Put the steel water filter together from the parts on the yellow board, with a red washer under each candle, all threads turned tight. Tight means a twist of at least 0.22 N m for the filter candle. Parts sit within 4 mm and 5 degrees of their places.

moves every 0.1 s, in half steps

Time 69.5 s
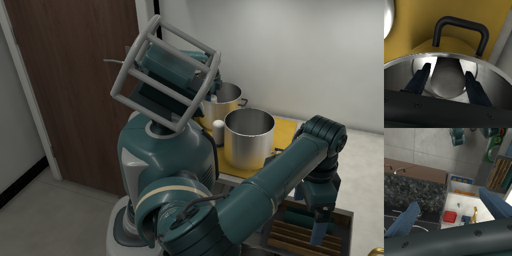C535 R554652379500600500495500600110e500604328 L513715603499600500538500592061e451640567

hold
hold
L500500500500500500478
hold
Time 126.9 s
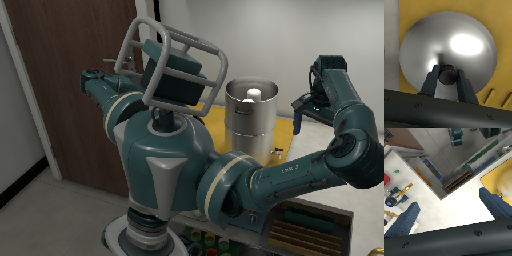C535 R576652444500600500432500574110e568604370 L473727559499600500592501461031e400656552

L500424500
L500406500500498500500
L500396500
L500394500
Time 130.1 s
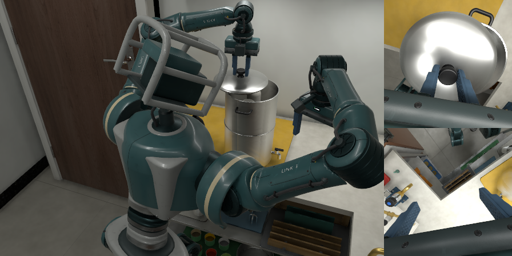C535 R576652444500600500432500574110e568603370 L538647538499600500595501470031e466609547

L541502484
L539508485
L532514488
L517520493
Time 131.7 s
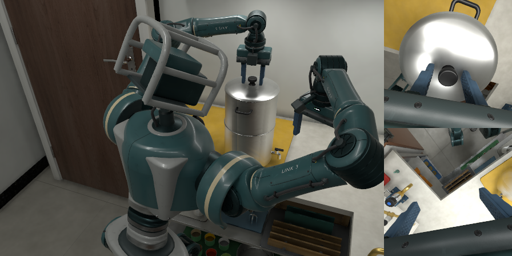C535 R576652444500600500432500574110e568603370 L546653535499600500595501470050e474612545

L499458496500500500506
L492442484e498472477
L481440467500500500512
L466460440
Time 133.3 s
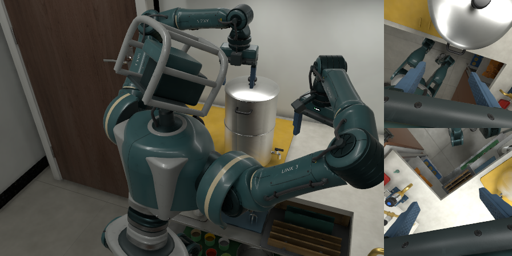C535 R576652444500600500432500574110e568603370 L530640507499600500595501470079e465600539

hold
hold
hold
hold
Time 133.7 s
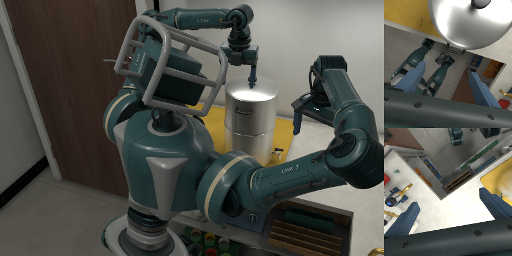C535 R576652444500600500432500574110e568603370 L530640507499600500595501470079e465600539

done
